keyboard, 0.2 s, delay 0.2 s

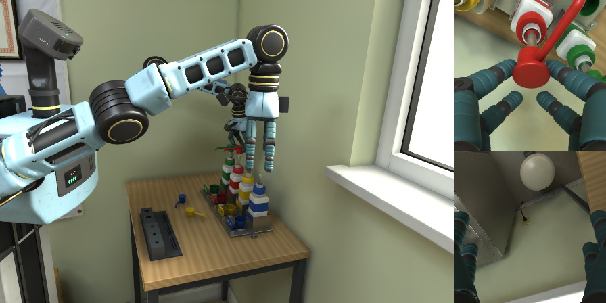R 73 220 670, 0 100 0, 8 0 100, 112, tips 19 -66 131, 19 66 131, -19 66 131, -19 -66 131. L 77 396 1302, 14 97 17, -76 -1 65, 25, tips 19 21 131, 19 -20 131, -19 -16 130, -19 15 131. Base. Camera 642, 1 31 95, 100 -4 0

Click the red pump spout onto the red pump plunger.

L> f2 x15 thumb 0 -3 -1 index 0 4 -1 middle 0 3 -2 ring 0 -3 -2
